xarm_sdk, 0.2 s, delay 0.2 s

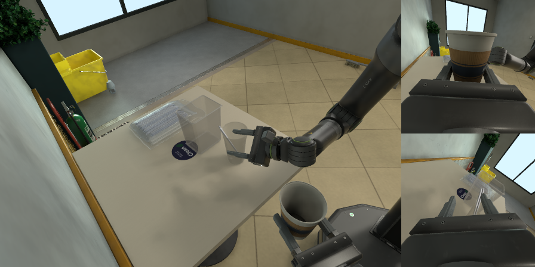R 421 -505 191, 30 -92 -26, -76 -40 51, 61. L 522 -222 249, -32 -94 8, -95 32 0, 66. Camera 789 -114 743, -39 -62 -68, -77 63 -13
right.set_servo_cartesian([421.1, -504.9, 191.3, 116.4, -54.9, -3.8])
right.set_gripper_position(469)
left.set_servo_cartesian([522.0, -222.3, 249.4, 1.4, -85.2, 70.0])
left.set_gripper_position(511)

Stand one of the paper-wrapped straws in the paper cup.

right.set_servo_cartesian([414.9, -522.8, 183.9, 100.0, -61.4, -4.0])
left.set_servo_cartesian([521.9, -222.4, 249.3, 1.1, -85.1, 70.2])
left.set_gripper_position(499)
